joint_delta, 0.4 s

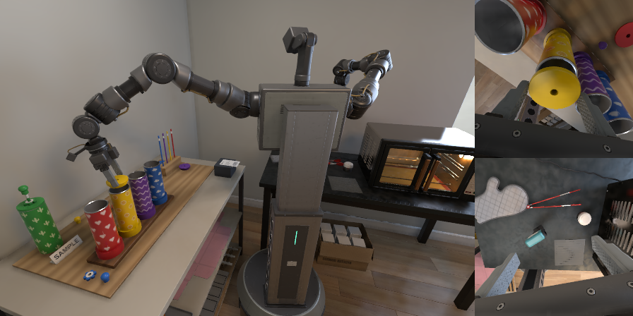R joints 126 38 -130 87 -76 29 133, 564 -387 1185, 0 0 -100, 0 -100 0, 110. L joints 43 133 -141 69 -9 64 -22, -246 717 1119, 7 -23 -97, 95 31 0, 74. Torso joints 843. Base. Camera -940 254 1532, 90 2 -43, 2 -100 0

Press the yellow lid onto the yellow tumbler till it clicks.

R500500500501500500501500 L512493493492498498500481 B500500500
